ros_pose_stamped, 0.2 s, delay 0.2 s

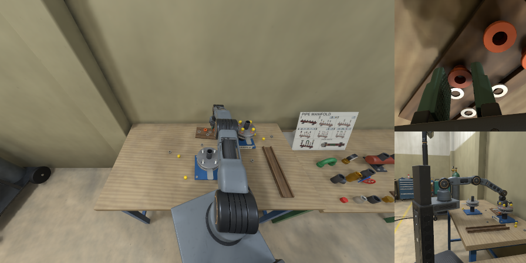R 632 -249 856, 0 1 -100, -95 -32 -1, 27. Base. Head -21 48. Camera 14 138 1610, 63 -24 -74, -36 -93 0
pose: {position: {x: 0.6323, y: -0.2491, z: 0.8564}, orientation: {x: -0.814, y: 0.581, z: 0.001, w: 0.005}}
gripper: {position: 0.0269}
base: {forward: 0.0000, left: 0.0000, turn_left: 0.000}
head: {pan: -0.365, tilt: 0.833}

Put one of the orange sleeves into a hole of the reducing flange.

pose: {position: {x: 0.6323, y: -0.2492, z: 0.8693}, orientation: {x: -0.814, y: 0.581, z: 0.001, w: 0.005}}
gripper: {position: 0.0002}
